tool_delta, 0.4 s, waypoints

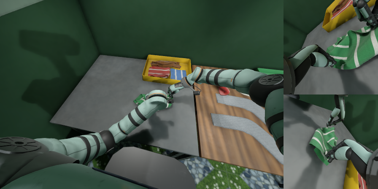R 180 558 389, -5 100 0, -100 -5 8, 0, tips 11 49 101, 18 39 104, 4 33 100. L 35 550 318, 2 100 -5, 38 -5 -92, 0, tips 11 -41 104, 18 -38 104, 3 -39 106. Base. Head 14 49. Camera 1383, -2 81 58, 100 3 0

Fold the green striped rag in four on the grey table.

R500501493500500500500t507525483i496479487m500497498 L499498491500500500500t501502499i501497501m500497499 B500500500 E499500
